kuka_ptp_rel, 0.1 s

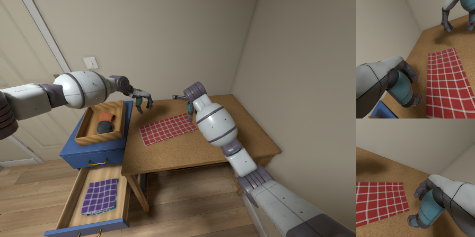R joints 53 17 -25 97 3 -98 44, 796 -177 973, 0 0 -100, 92 -39 0, 61, tips 22 17 153, 30 99 155, 6 99 154. L joints 103 32 -104 68 102 -39 -14, 895 121 969, 0 0 -100, -71 70 0, 45, tips 21 -25 153, 30 -90 155, 6 -91 155. Torso joints 525. Base. Head -7 41. Camera 164 -11 1507, 75 -9 -66, -12 -99 0

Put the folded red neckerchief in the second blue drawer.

SET_base({forward -0.4, left 11.0, turn_left -0.94})
